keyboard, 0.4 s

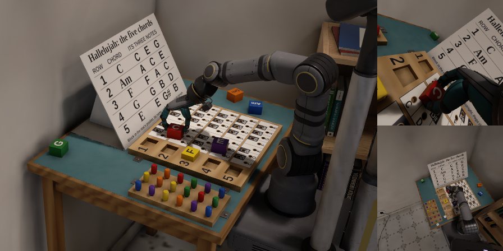R 24 867 1399, 0 100 0, -98 0 22, 42, tips 13 12 104, 21 66 106, 5 66 106. Base. Camera 918, 4 52 85, 100 -7 0

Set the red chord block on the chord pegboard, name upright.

> a2 r15 s1 q1 x17 thumb 1 18 -3 index -1 -3 -1 middle -1 -9 -2
